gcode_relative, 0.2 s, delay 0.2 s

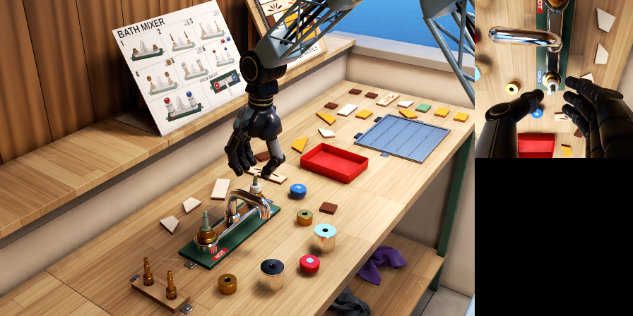R 755 -161 144, 7 0 -100, 100 -1 7, 36, tips 0 -31 176, 30 29 178, 0 28 178, -30 28 178. Camera 111 793 820, 52 -70 -49, -81 -59 -2

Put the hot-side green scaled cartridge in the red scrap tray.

G91 G1 X0.4 Y50.0 Z8.9 A0.1 B-1.8 C0.0 S23.5
M100 (thumb) 0.0 0.5 0.0
M100 (index) 0.0 0.2 0.0
M100 (middle) 0.0 -1.0 0.0
M100 (ring) 0.0 0.2 0.0
